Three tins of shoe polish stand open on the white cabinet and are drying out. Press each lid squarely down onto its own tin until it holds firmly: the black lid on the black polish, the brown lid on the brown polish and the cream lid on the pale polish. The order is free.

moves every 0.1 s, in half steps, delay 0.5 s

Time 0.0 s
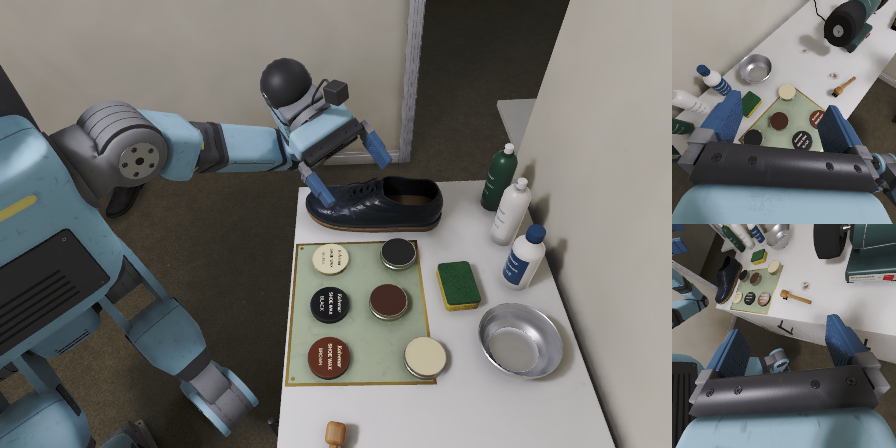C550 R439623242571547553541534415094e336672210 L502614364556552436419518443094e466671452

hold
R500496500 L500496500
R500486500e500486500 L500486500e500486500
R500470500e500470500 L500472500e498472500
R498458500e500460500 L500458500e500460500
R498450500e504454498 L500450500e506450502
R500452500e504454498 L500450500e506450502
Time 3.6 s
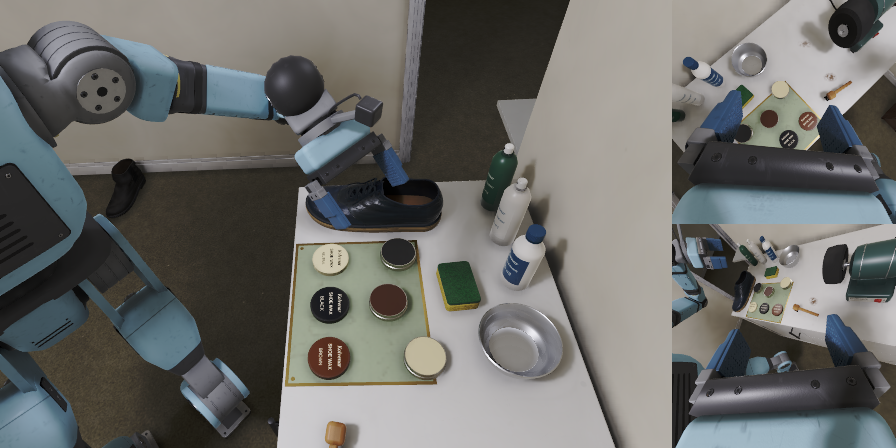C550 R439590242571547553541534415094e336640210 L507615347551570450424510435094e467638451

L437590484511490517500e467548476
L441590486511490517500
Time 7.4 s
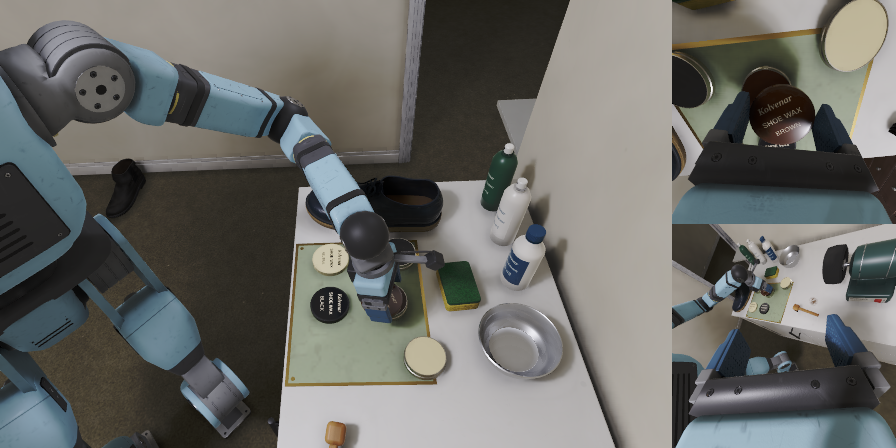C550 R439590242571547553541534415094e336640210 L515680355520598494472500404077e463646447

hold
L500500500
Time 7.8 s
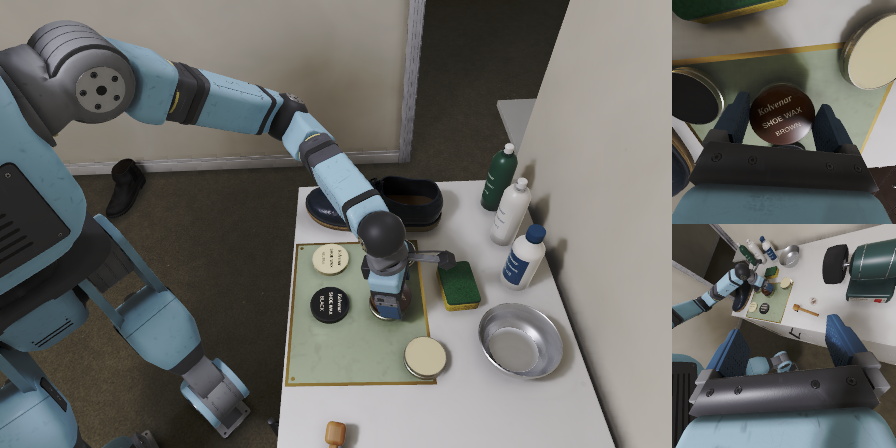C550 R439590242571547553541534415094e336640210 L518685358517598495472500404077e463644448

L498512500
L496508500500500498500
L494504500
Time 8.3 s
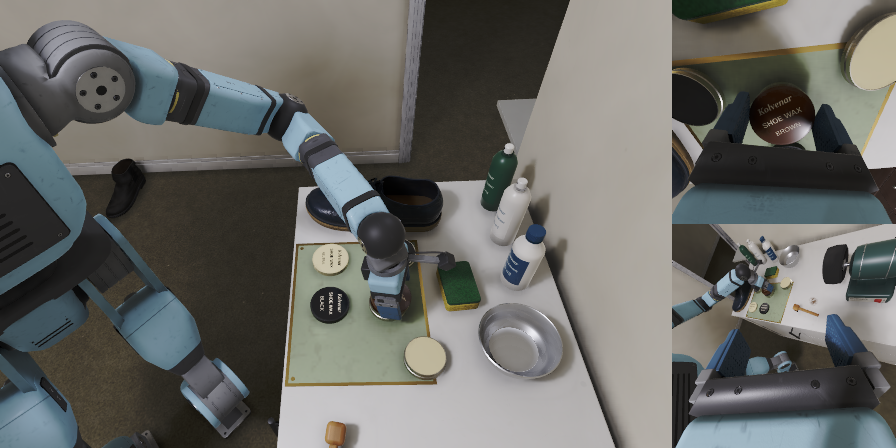C550 R439590242571547553541534415094e336640210 L518686358517598495473500404077e463645448

L496506502495500484500
L498510502497500484500
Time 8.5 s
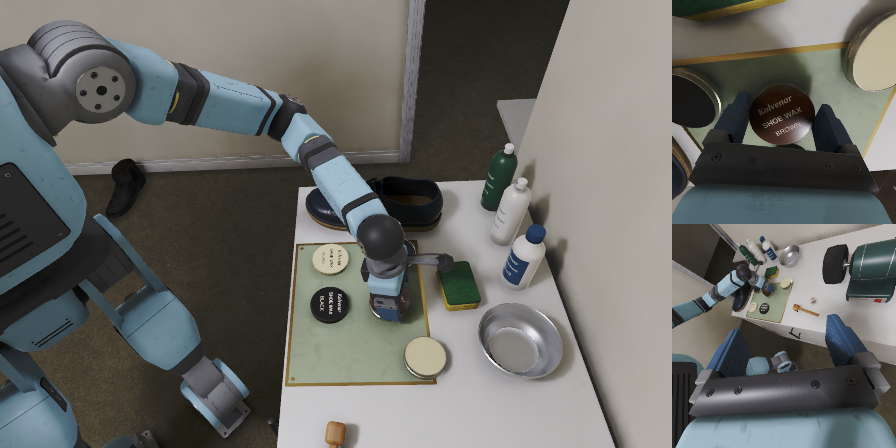C550 R439590242571547553541534415094e336640210 L518687358517598495473500404077e462645448

L498516500497500486500
L500524500498500492500e482514501
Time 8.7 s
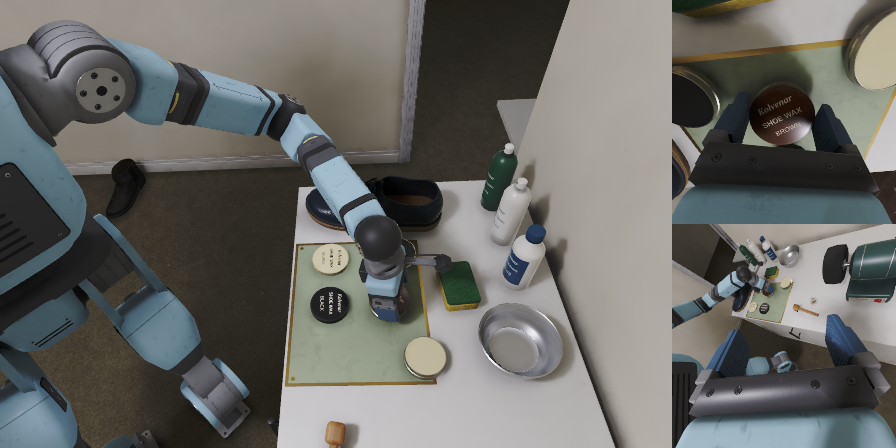C550 R439590242571547553541534415094e336640210 L517687358519598495473500404077e462645449

L500534500
L500540500
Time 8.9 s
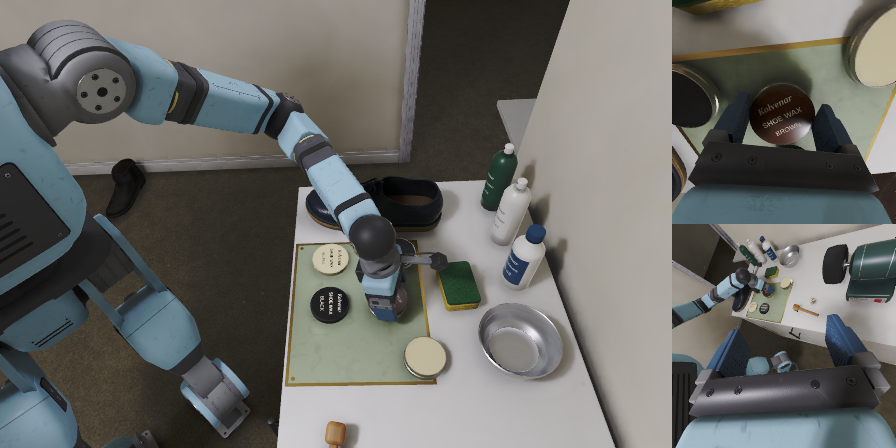C550 R439590242571547553541534415094e336640210 L516688358524597493472500404077e460645451

L500542498
hold
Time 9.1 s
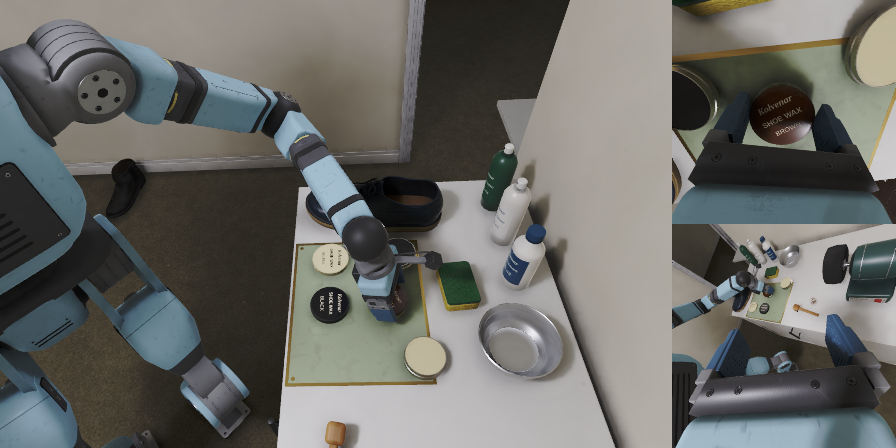C550 R439590242571547553541534415094e336640210 L516689358530595492473500404077e458646452

R508502500 L500532500
L500516500
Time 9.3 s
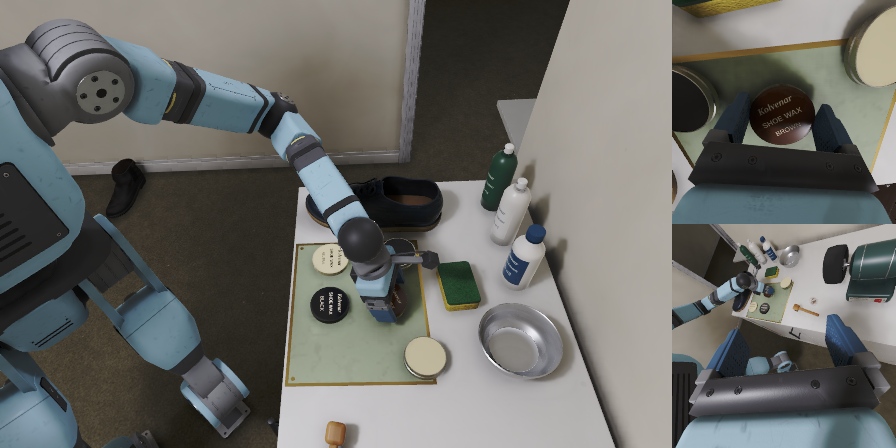C550 R438590242571547553541534415094e336640210 L516689359532594491472500404077e457647452

L500498500
L500490500
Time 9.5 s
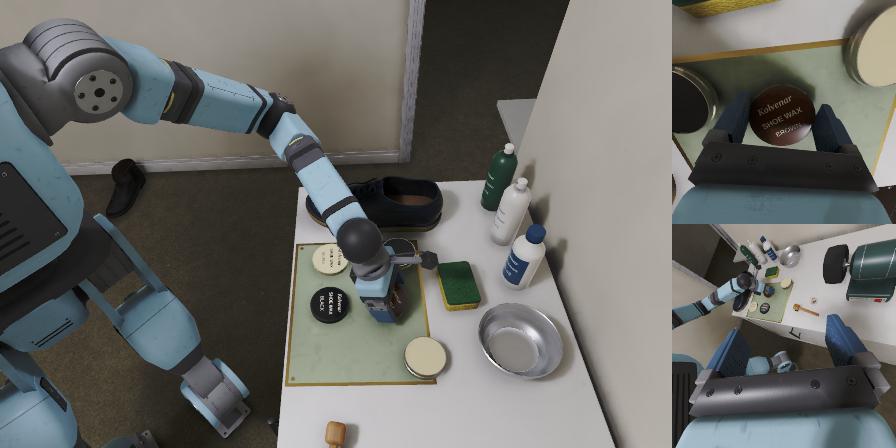C550 R438590242571546553541534415094e336640210 L516690358532594491472501404078e457647452

L500486500
L498488498
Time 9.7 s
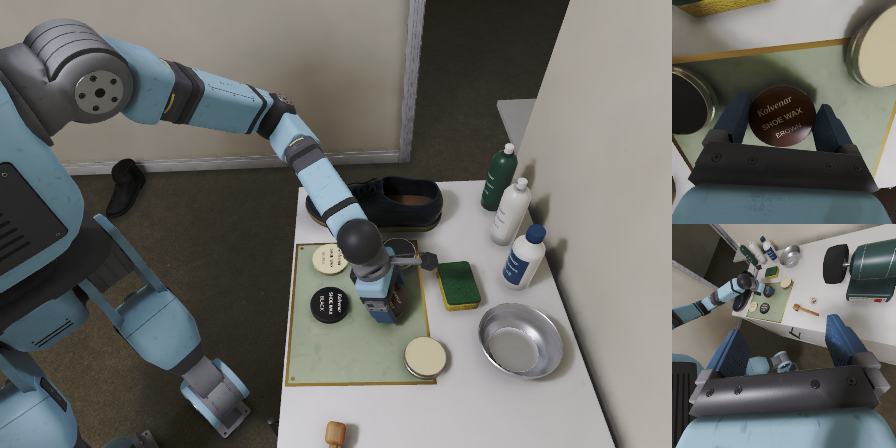C550 R438590242571547553541534415094e336640210 L516690358532594491472501404077e457647452

hold
hold
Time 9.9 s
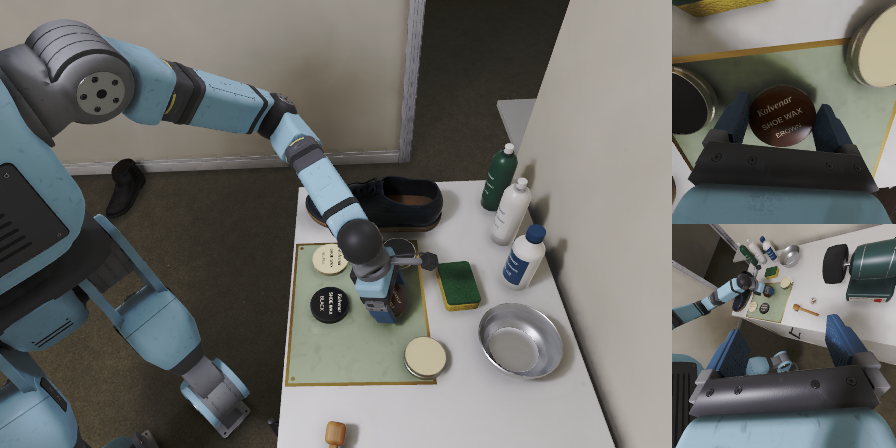C550 R439591242571547553541534415094e336640210 L516690359531595492472500404077e457646452

hold
hold
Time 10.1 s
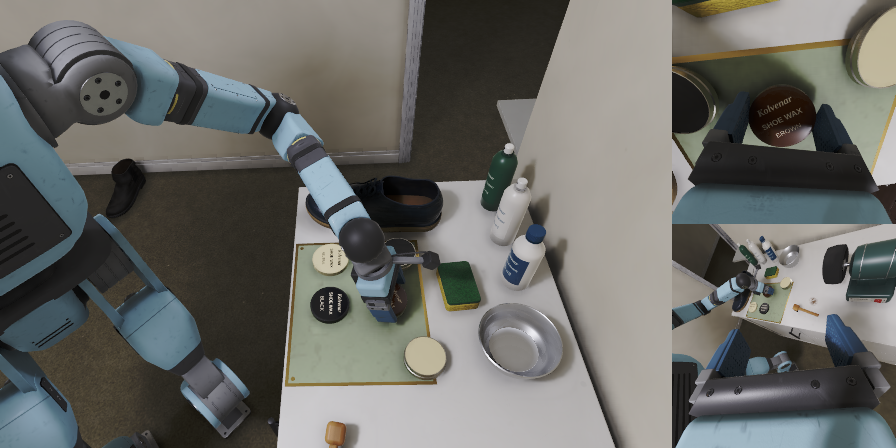C550 R439590242571547553541534415094e336640210 L516689359530595491473500404077e457646452

L500506500
L500512500
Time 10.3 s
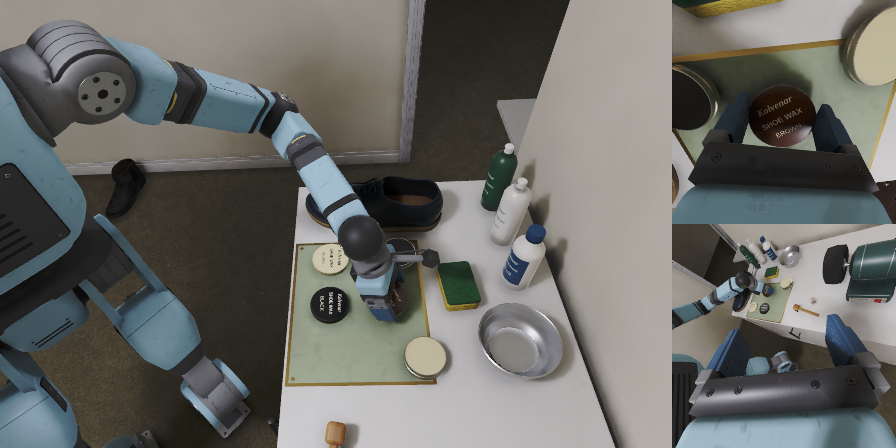C550 R439590242571547553541534415094e336640210 L516688358530595491472500404077e458646452

L500512500
L500506500500500500511
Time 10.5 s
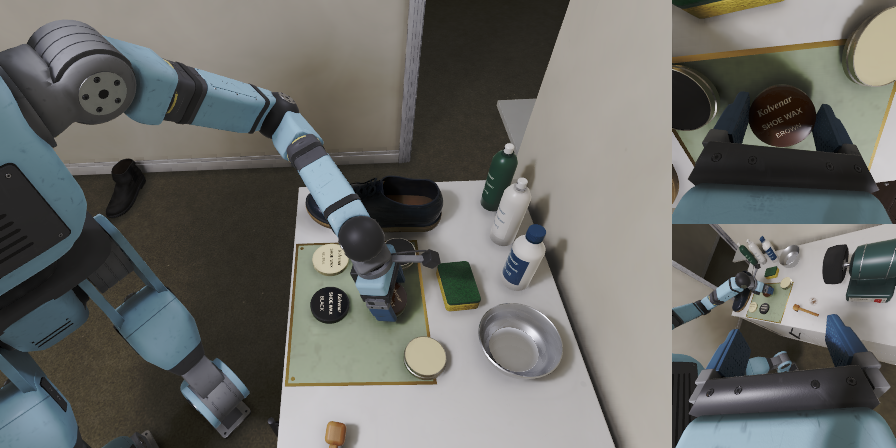C550 R439590242571547553541534415094e336640210 L516688358530595491472500404077e458646452

hold
hold
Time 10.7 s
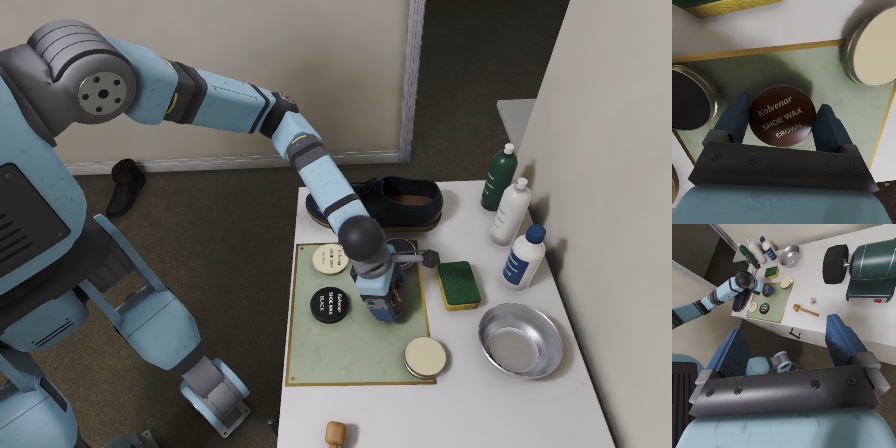C550 R439590242571547553541534415094e336640210 L516689358530595491472500404077e458646452

hold
hold
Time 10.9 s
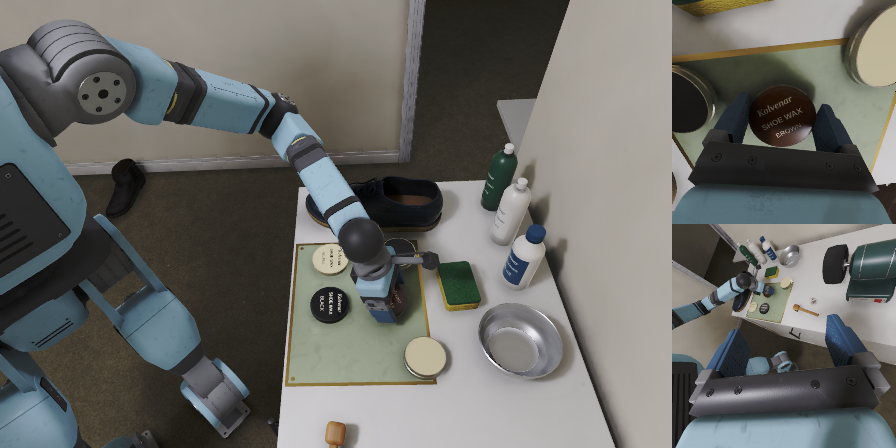C550 R439590242571547553541534415094e336640210 L516690358530595491472500404077e457647452

hold
L500478500
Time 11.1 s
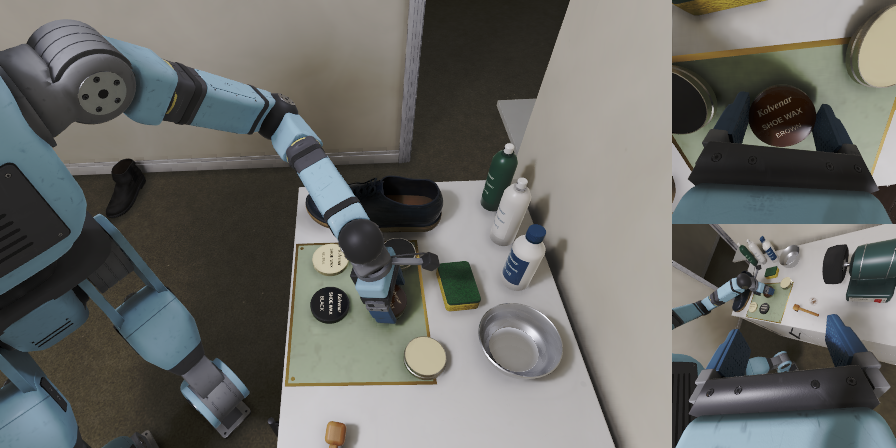C550 R439590242571547553541534415094e336640210 L516690358530595491472500404085e457647452

L496456500500502500506
L480444501500504500500
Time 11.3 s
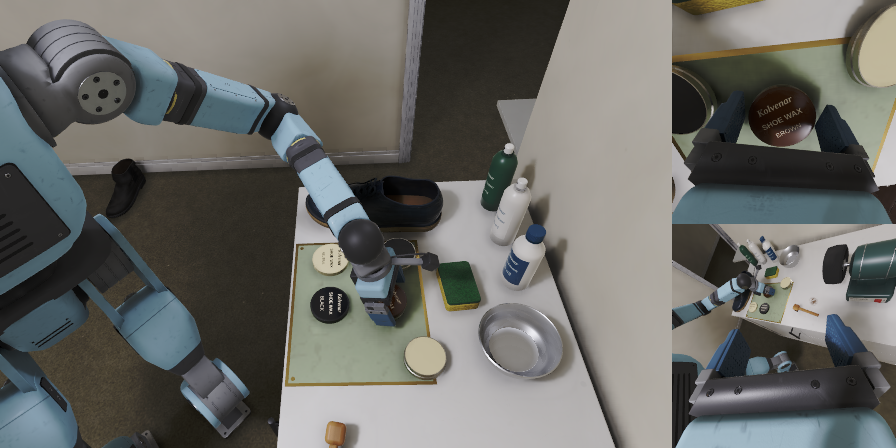C550 R439590242571547553541534415094e336640210 L516690358530595491472500404088e457647452

L462444502500506500500
L438462502500506500500
L418484501500506500500
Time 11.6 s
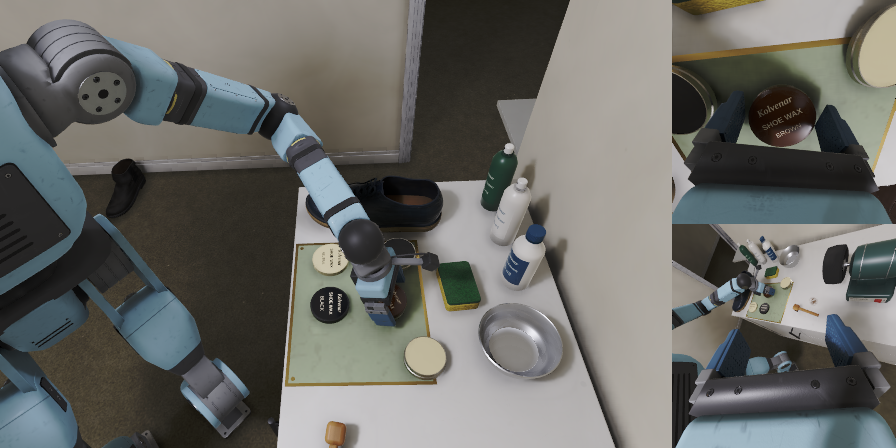C550 R439590242571547553541534415094e336640210 L516690358530595491472500404088e458646452

L408496504
L410504501500504502500
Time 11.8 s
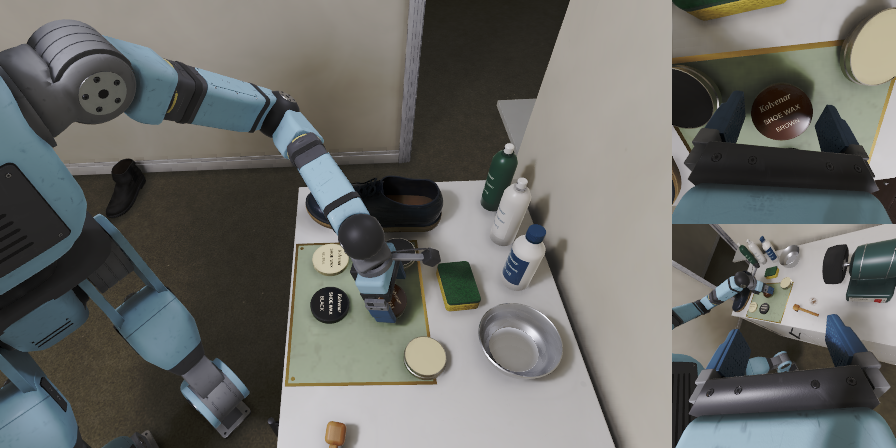C550 R439590242571547553541534415094e336640210 L515684358530595491471500404094e459644454

L426516500500506502500
L446526499
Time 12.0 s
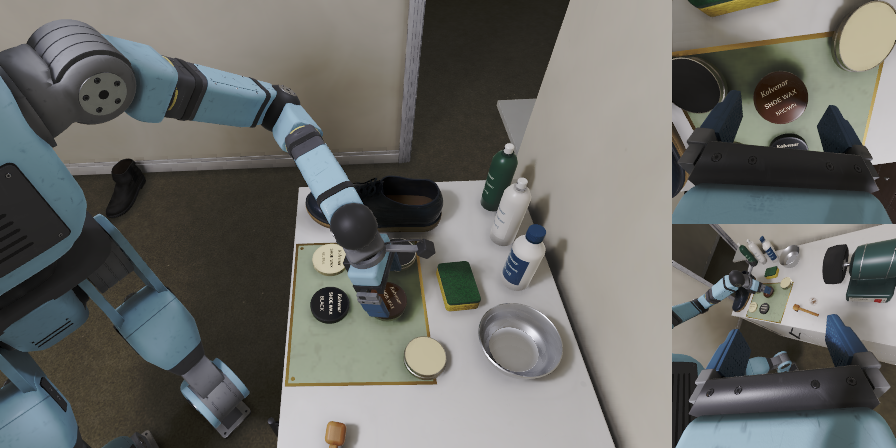C550 R439590242571547553541534415094e336640210 L510678359530595490469500405094e458642456

L470530500500502500500
L490526499500502500500
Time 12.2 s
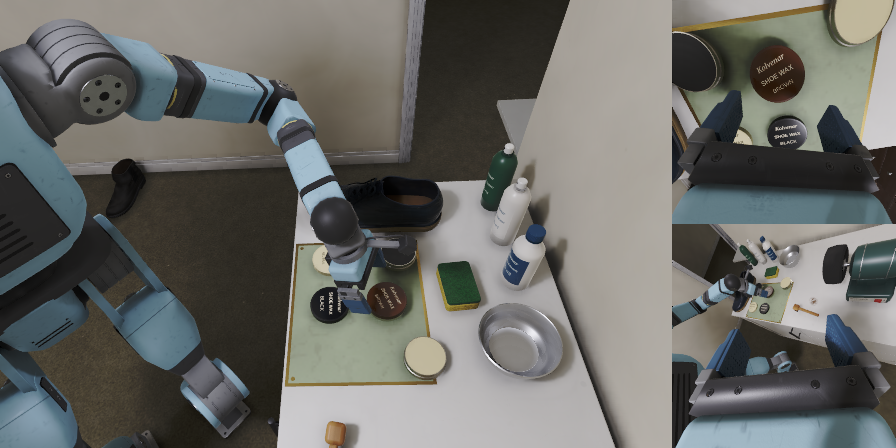C550 R439590242571547553541534415094e336640210 L500677359530595489467500406094e454641459

L498516500
L500506500
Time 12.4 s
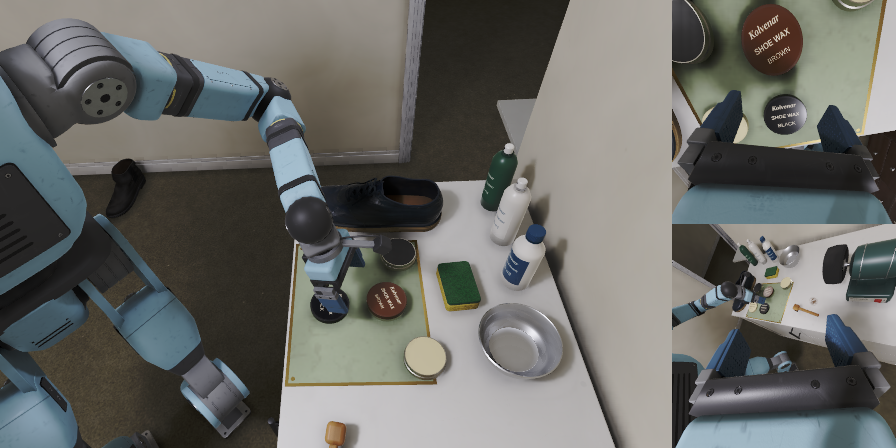C550 R439590242571547553541534415094e336640210 L491678359529595489466500406094e451642461

hold
hold
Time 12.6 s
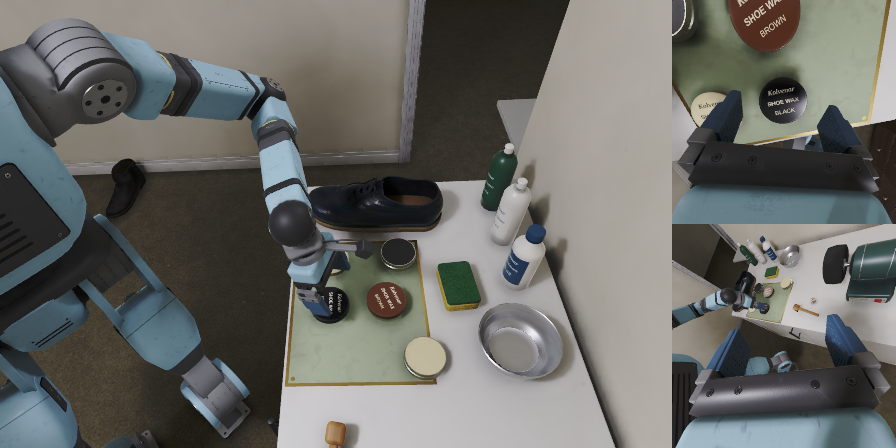C550 R439590242571547553541534415094e336640210 L486681359529595489465500406094e449643461

L508520498
L514540497
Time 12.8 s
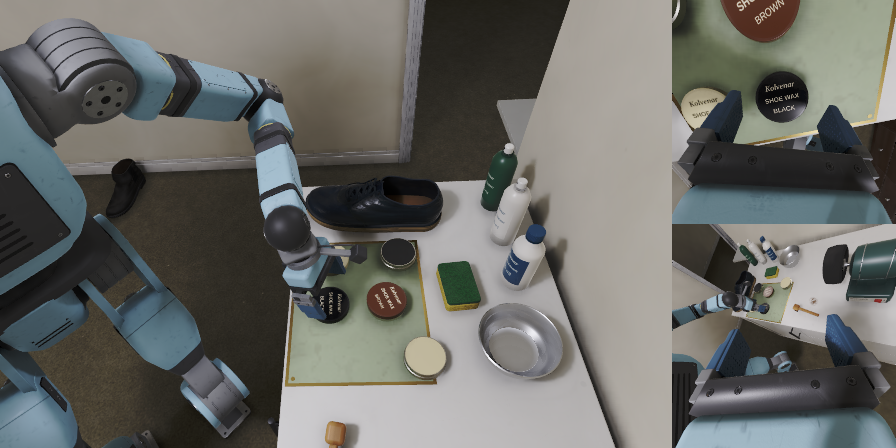C550 R439590242571547553541534415094e336640210 L485683359529595488464500407094e448643461

L512540497
L508528498500502500472
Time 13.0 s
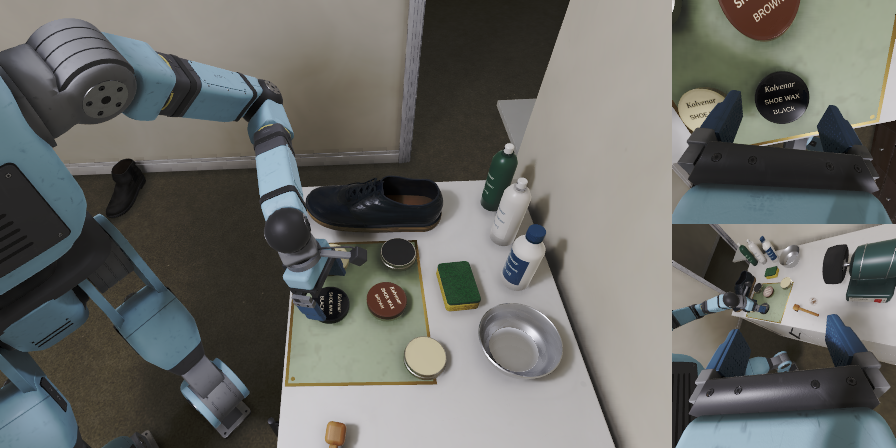C550 R439590242571547553541534415094e336640210 L485684359529595488464500407094e448644461

L504516498
L502508498
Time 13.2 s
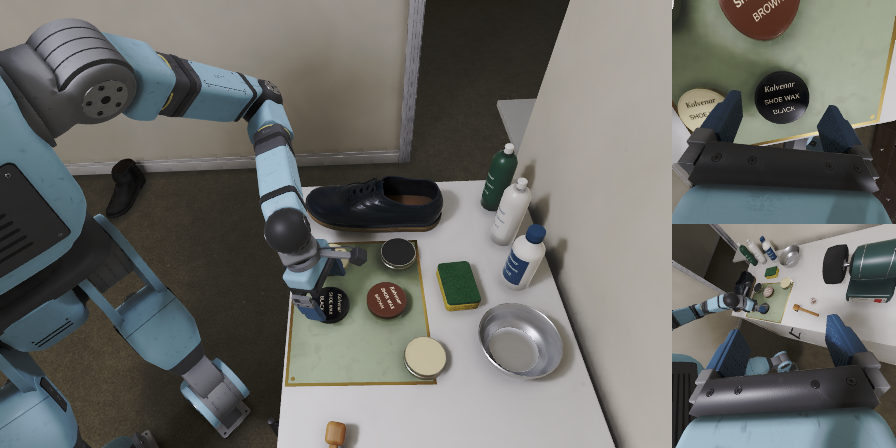C550 R439590242571547553541534415094e336640210 L485684359529595488464500407094e448644461

hold
hold
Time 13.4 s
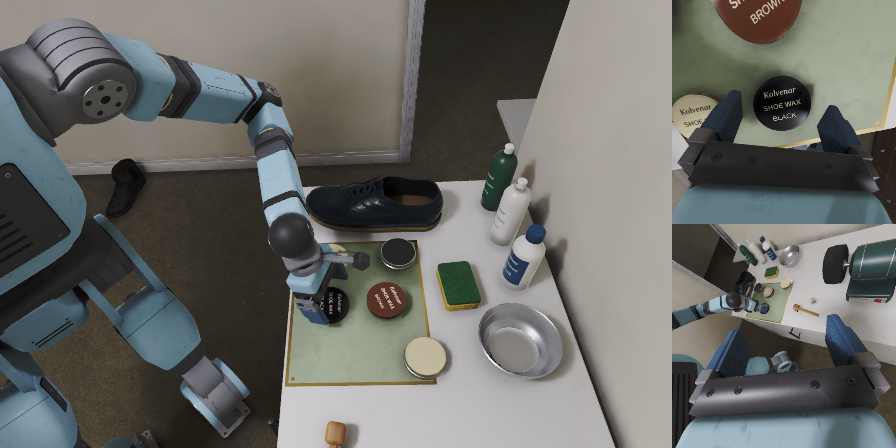C550 R439590242571547553541534415094e336640210 L487689359529595489464500407094e447645460

hold
hold
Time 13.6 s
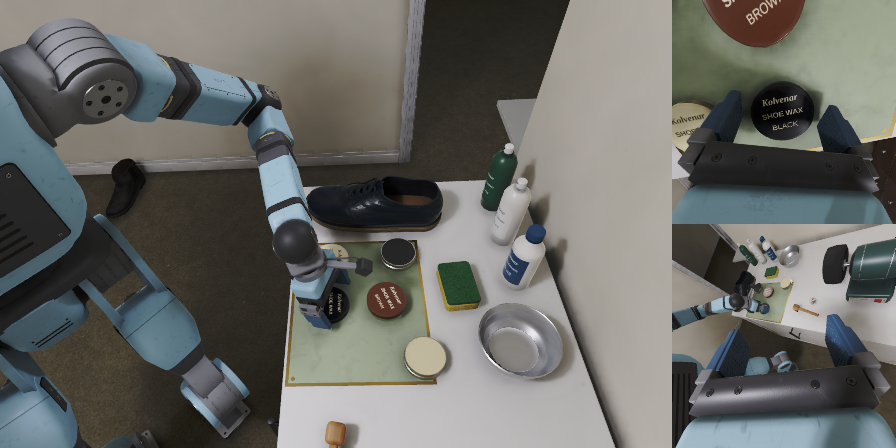C550 R439590242571547553541534415094e336640210 L488692358529595488463500407080e447646460

L500480500500492502500
L504454504500484502500
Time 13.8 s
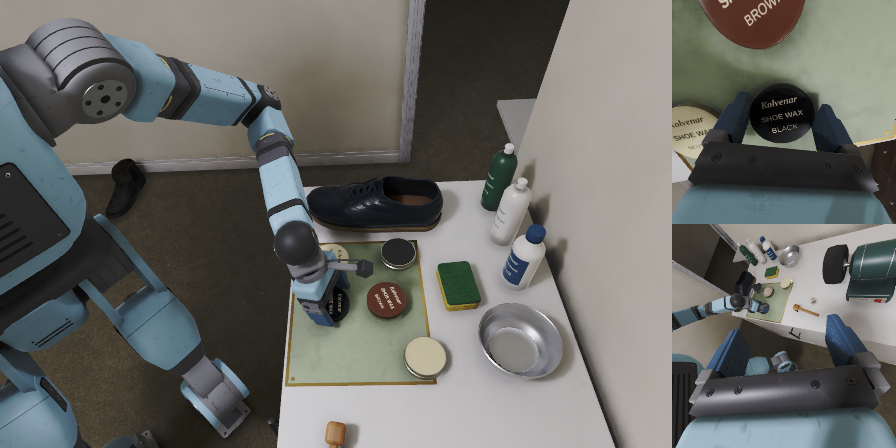C550 R439590242571547553541534415094e336640210 L488692358529595488463500407077e447646460

L519438515500480502500
L536438530500478502500
L557460545502474502500
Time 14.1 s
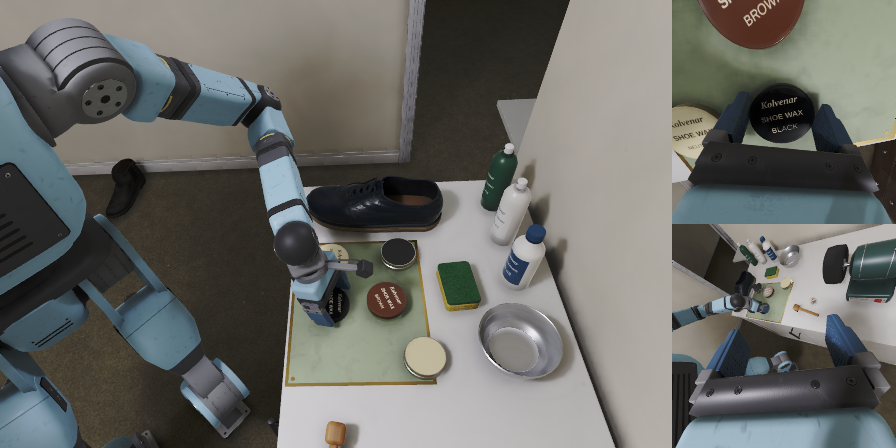C550 R439590242571547553541534415094e336640210 L488692358529595488463500407077e447646460

L574484558502472502500
L580498563500474502500e493490512
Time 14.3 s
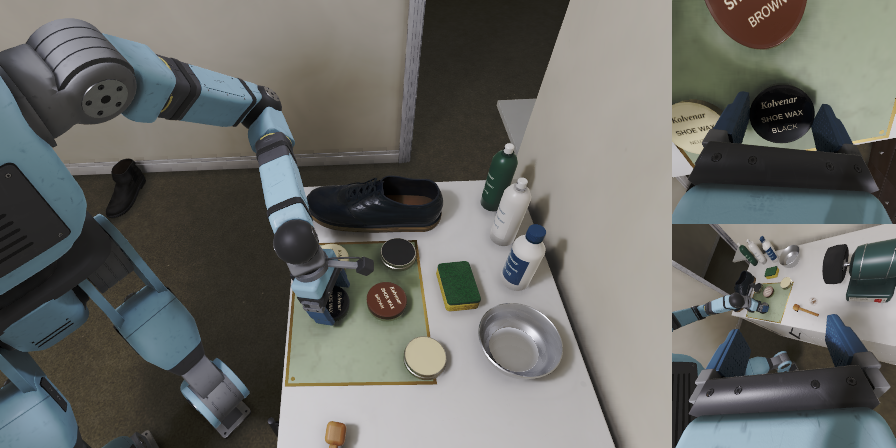C550 R439590242571547553541534415094e336640210 L488687358529595490469500405077e447646459

L580500563500478504500
L580500561500488506500
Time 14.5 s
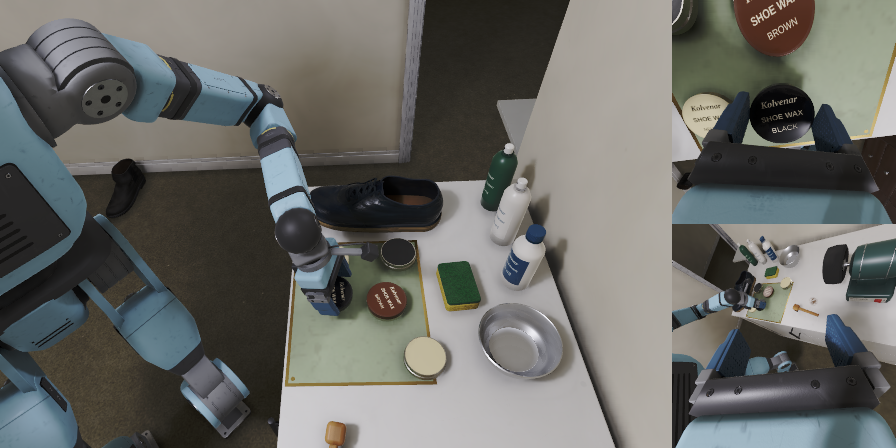C550 R439590242571547553541534415094e336640210 L492680361529595492477499403077e449644460

L578504561501496510500
L567512554501500510500
